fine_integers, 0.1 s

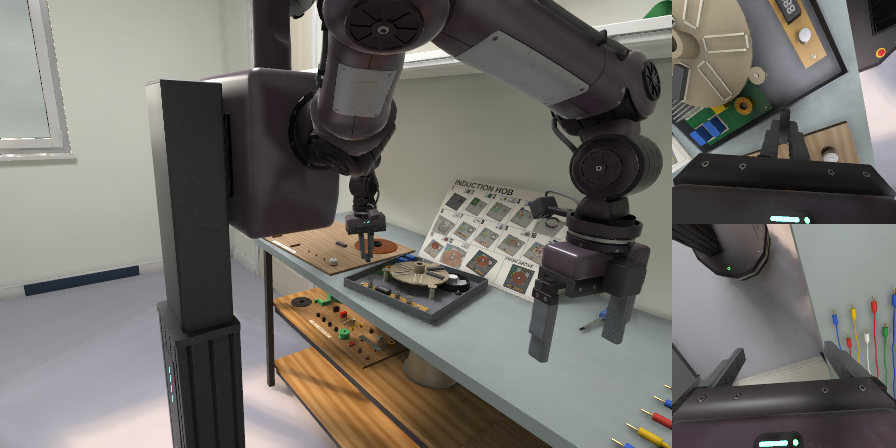R 201 -520 213, 0 0 -100, 97 -25 0, 110. L 419 148 70, 9 -3 -100, -89 45 -9, 12. Base. Camera -275 -693 466, 55 79 -27, 83 -56 2
20087,-51982,21278,24792,19226,-32,11000,41930,14842,6994,-16132,26198,-1068,1190,0,0,0

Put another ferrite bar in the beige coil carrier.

20125,-52058,21245,24790,19219,-29,11000,43348,8000,7631,-13891,27145,-1346,897,4,17,-4
